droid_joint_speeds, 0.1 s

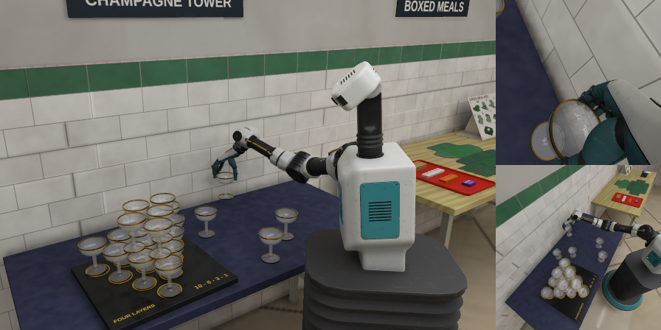R joints 48 56 55 51 -72 -18, 513 -684 152, 0 0 -100, 98 -20 0, 79, tips 15 3 126, 21 97 126, 4 97 125, -12 94 122, -27 94 108. Torso joints 261. Base. Camera 234 1061 825, 10 -94 -33, -99 -10 0

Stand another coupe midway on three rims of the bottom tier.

[0.01, -0.29, 0.69, -0.63, -0.36, 0.93, 0.33, 0.000, 0.000, 0.000, 0.000, 0.000, 0.000, 0.000, 0.000, 0.000, 0.000, 0.000, 0.000, 0.000, 0.000, 0.000, 0.000, 0.000, 0.000, 0.00]
